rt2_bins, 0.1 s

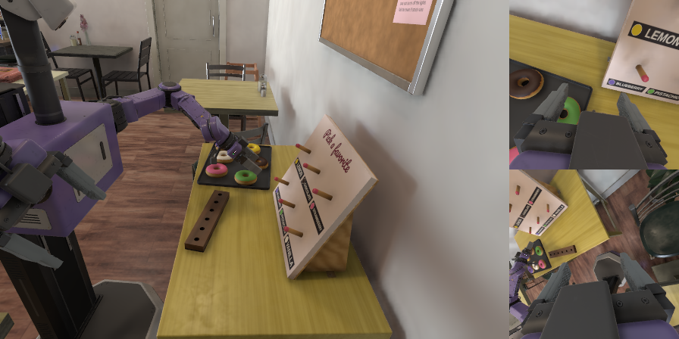R 340 -394 372, 36 32 -88, -20 -89 -40, 94. L 577 273 118, 75 10 -65, 15 -99 2, 94. Camera 593 -702 658, -2 87 -50, 100 5 5

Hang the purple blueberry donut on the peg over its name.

0 128 128 128 128 128 128 0 120 146 126 126 138 130 1
